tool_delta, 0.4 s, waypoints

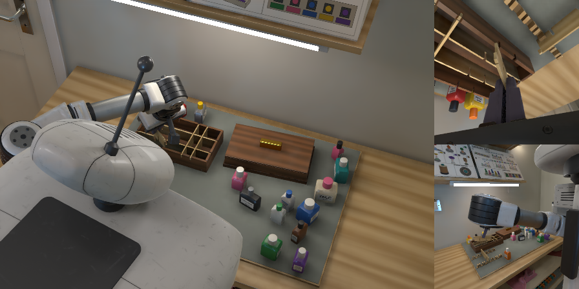R -152 1186 1111, -25 91 34, -82 -1 -58, 2. Base. Camera 1303, 1 75 66, 100 -1 0

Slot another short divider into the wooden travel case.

R494471499532500570498
